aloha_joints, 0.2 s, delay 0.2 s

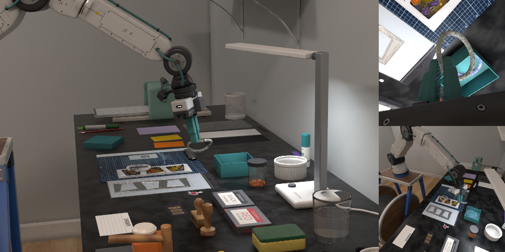R joints 103 49 74 0 46 21, 54 -783 102, -5 -18 -98, 83 -56 6, 6. Camera -1642 -454 519, 96 -18 -22, -19 -98 -3
[1.806, 0.854, 1.295, -0.005, 0.810, 0.364, 0.06]

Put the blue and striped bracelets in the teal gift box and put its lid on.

[1.814, 0.968, 1.076, -0.007, 0.847, 0.357, 0.00]
